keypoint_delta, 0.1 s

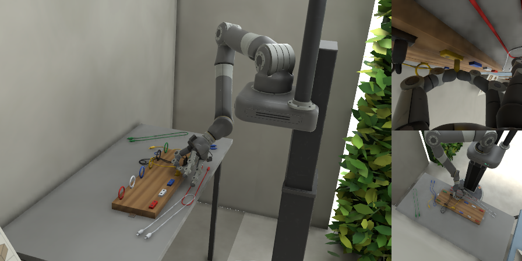R -39 790 1555, -70 61 -37, 47 0 -88, 0, tips 0 -12 157, 30 116 164, 0 9 159, -30 115 164. Base. Camera 851, 2 37 93, 100 -6 0

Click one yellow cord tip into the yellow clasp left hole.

R501508501502500501501500501t500505498i500500500m500492497r500501499 B500500500
